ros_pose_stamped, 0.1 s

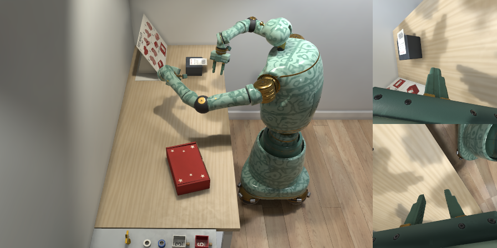R 472 13 146, -2 27 -96, -100 -7 0, 40. L 647 183 134, 5 -71 -71, -4 70 -71, 0. Base. Camera -222 1564 1389, 36 -61 -71, -87 -50 -2
right_pose: {position: {x: 0.4718, y: 0.0131, z: 0.1456}, orientation: {x: -0.724, y: 0.676, z: 0.101, w: 0.096}}
right_gripper: {position: 0.0404}
left_pose: {position: {x: 0.6469, y: 0.1829, z: 0.1344}, orientation: {x: -0.026, y: 0.923, z: -0.384, w: 0.015}}
left_gripper: {position: 0.0000}
base: {forward: 0.0000, left: 0.0000, turn_left: 0.000}

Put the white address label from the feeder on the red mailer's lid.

right_pose: {position: {x: 0.4721, y: 0.0119, z: 0.1456}, orientation: {x: -0.724, y: 0.676, z: 0.101, w: 0.096}}
left_pose: {position: {x: 0.6468, y: 0.1817, z: 0.1347}, orientation: {x: -0.025, y: 0.923, z: -0.384, w: 0.016}}
base: {forward: 0.0000, left: -0.0001, turn_left: -0.001}
